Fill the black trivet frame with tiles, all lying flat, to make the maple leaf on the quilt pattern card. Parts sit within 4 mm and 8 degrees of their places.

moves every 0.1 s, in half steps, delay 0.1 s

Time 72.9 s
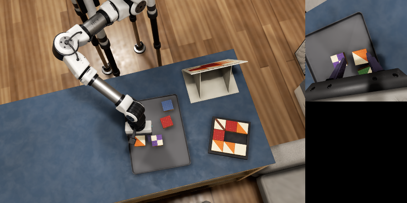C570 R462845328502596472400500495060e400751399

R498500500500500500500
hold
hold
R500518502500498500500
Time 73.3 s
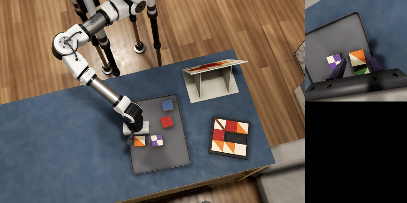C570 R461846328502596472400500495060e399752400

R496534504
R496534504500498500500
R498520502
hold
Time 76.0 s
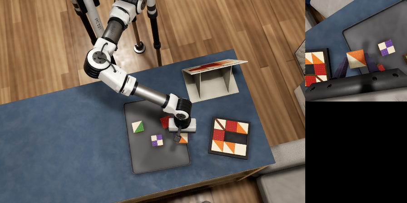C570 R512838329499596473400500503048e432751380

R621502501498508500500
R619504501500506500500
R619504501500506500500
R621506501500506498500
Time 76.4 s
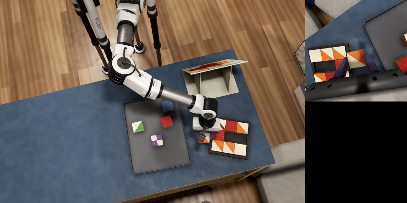C570 R539839329498596473400500509048e459756374

R621510503500506500500
R619514501500506500500
R615518502498506500500
R600520499498506498500
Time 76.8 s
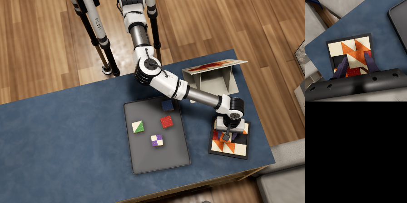C570 R560841329496596473401500513048e478761375

R582520499498504498500
R552516498
R528512501500502500500
hold
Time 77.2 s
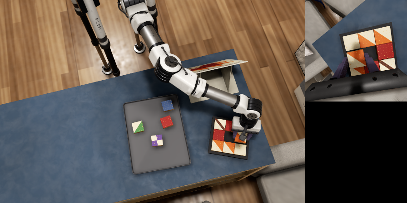C570 R576844329496596473401500516048e497768381

R502502500500500500500
R500500498
hold
hold
R500502496498500500500
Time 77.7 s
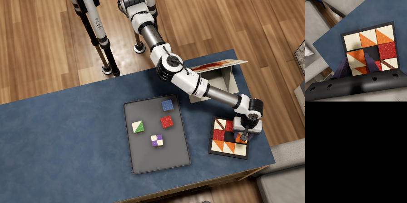C570 R576845329496596472401500516048e498768382

R499502494
R500506496
R500510498
R500518500
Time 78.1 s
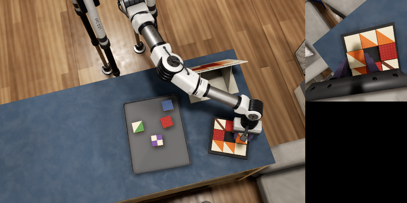C570 R576846328496596472401500516048e498769382

R500522500
R502518500
R504512500498500498514
R504506500498500498512
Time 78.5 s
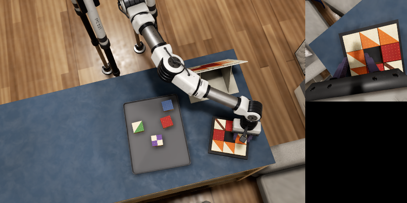C570 R576849328496596472401501516048e499771382

R502502500500500500500
hold
hold
hold
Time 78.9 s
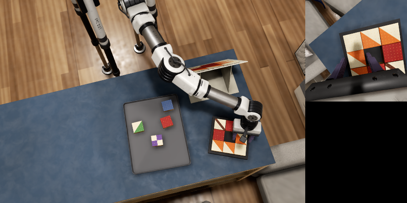C570 R577850328496596471401501516060e499771382

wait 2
R500484500
R494466499
R468456497496496500500
R435460497494490501500
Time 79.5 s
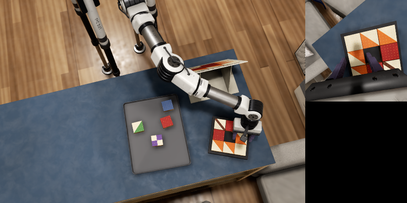C570 R576845328496596471401501515060e499770382

R407466500492486501500
R396472507492484501500
R393478514490484501500
R393484518490484501500
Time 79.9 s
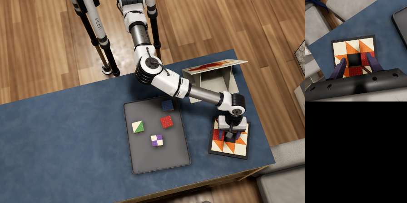C570 R558839329499594465400501506060e479759376

R394488521488484499500
R392492524488482499500
R392494526488482499500
R392496526488484499500
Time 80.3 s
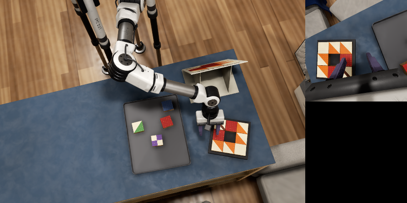C570 R536837333504590457400501493060e455750375

R394500527486484500500
R395504531484484500500
R397510535484484498500e383508539
R397514537484484498500e378524545
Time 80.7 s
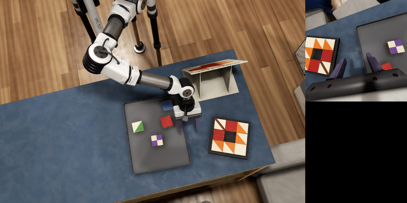C570 R515837340510585449402500482060e434744381

R402522541483484496500e387528550
R410528546483486496500
R432534543486488498500
R457532535490490497500
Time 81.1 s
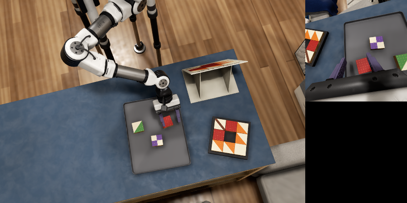C570 R495843350519578441404500470060e407750393

R480520518494494499500
R493508507
hold
hold
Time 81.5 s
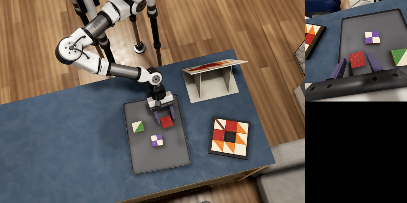C570 R492845352521577439405500468060e403753396

R500500500
R502510498
R503526492500498500500
R503534492e503522492
R499526494500498500500
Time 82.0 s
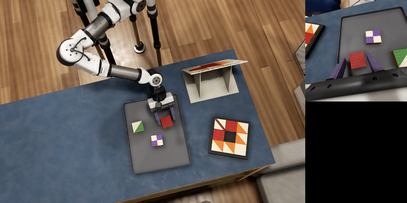C570 R492848351521577439406500467060e403756395

R500512498
hold
R500500500
R500500500500500500477
hold
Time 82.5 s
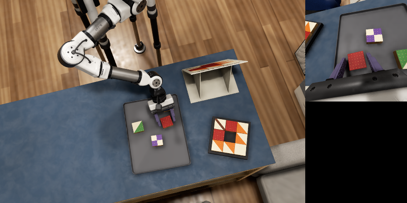C570 R492851351522577439406500467060e404758394

hold
hold
hold
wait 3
R500474500
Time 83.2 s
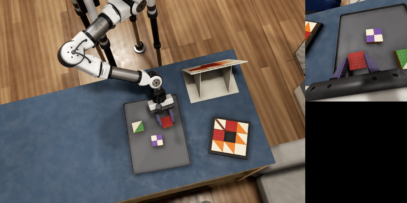C570 R492851351522577439406500467048e404758394

R504450498500498500500
R527444487504486502500e522430500
R556458474508474503500e537444486
R581470467511466505500e551462472
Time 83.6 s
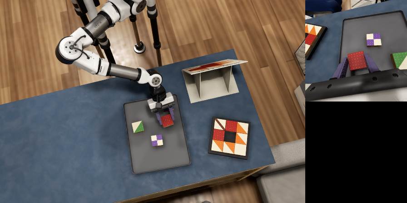C570 R496842349525578442408500461048e407747394

R593478468511462505500e551484468
R598484471509460505500e560494463
R598488475506460503500e567492465
R600492477502460502500e565502465
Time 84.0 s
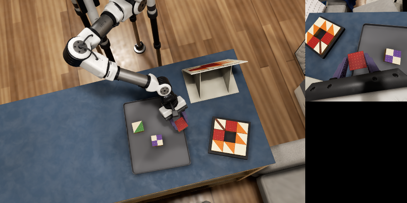C570 R514838343535582455421500439048e419745387

R598496477500460500500e561516467
R598500479500460500500e561518469
R599502481500460498500
R599504481498460496500
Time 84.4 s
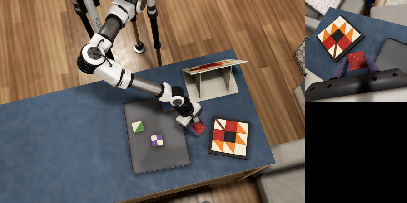C570 R531838339544583466438500422048e429747382

R599508481497460494500
R596512480495460492500
R593516482497462490500
R579520485497466490500
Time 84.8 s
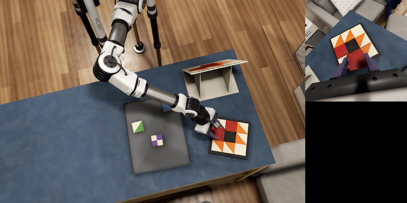C570 R554840334556581480465500406048e444759375

R563522487497472490500
R539518490497480492500
R522514496497490494500
R508506497498496498500
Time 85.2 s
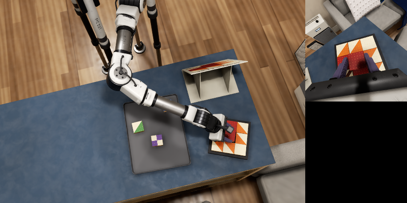C570 R565844332563577489482501402048e449772374

hold
hold
hold
R498502502
R498506502
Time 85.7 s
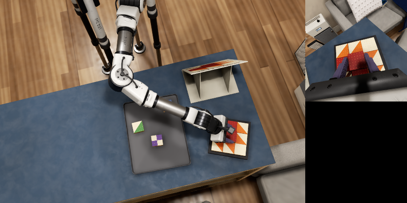C570 R566844332563577489483500402048e450772374

R498508500
R500512500
R500514500
R500514500
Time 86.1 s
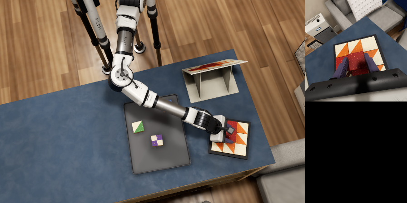C570 R566846332563577489483500401048e450774374

R500510500
R500508500500500500514
R500504500500500500512
hold
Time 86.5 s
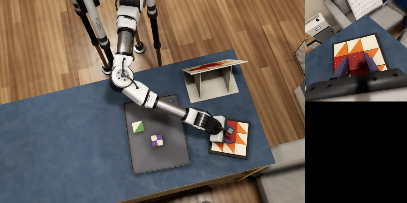C570 R566848332563577489483500401048e450775374

hold
hold
hold
hold
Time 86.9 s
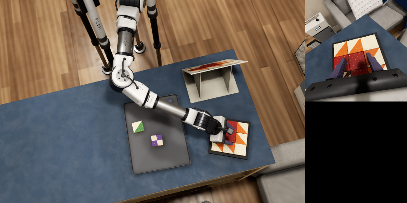C570 R566848332563577489483500401060e450775374

hold
R500482500
R496462500
R478432504
R459412508
R437404509
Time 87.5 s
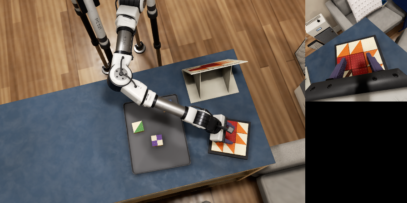C570 R564841332563577489483500402060e448770374

R425414512
R429432512
R445452510
R471476507
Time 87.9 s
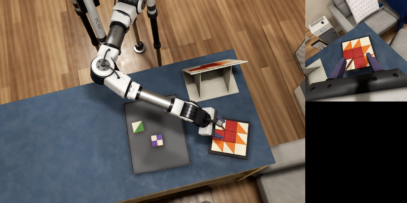C570 R551824334563577488482500402060e433760378

R490492503
hold
R500500498
hold
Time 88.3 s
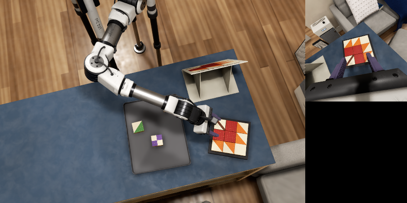C570 R547821335563577489483500402060e429758379

hold
hold
hold
hold
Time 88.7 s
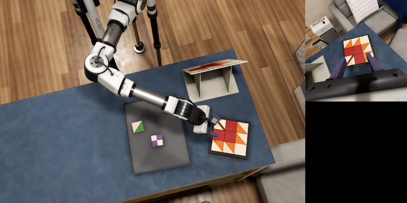C570 R547821335563577489483500402060e429758379

hold
hold
hold
hold
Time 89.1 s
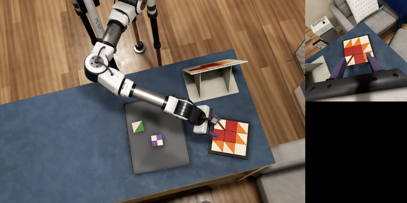C570 R547821335563577489483500402060e429758379

done
